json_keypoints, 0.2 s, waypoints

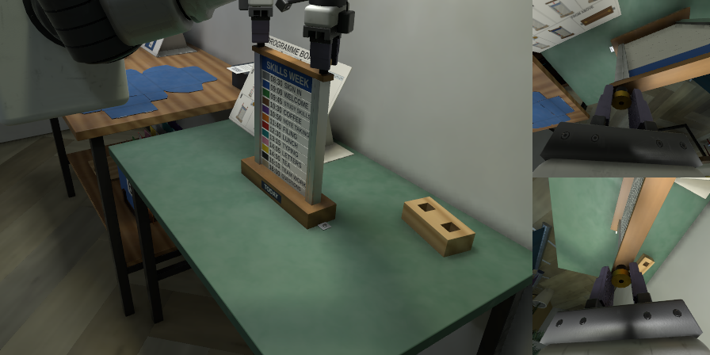R 475 -119 1087, 1 0 -100, 87 49 0, 27. L 476 118 1087, 0 0 -100, -51 -86 0, 27. Camera -94 -813 1337, 46 73 -50, 85 -53 1
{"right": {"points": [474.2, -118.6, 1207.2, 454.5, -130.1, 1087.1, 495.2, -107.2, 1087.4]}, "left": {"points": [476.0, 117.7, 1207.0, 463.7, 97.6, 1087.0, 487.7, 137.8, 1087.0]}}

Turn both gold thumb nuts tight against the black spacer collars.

{"right": {"points": [474.1, -118.1, 1207.3, 455.6, -118.1, 1087.2, 493.7, -118.6, 1087.4]}, "left": {"points": [476.0, 117.4, 1207.0, 459.1, 108.3, 1087.0, 492.3, 126.8, 1087.0]}}
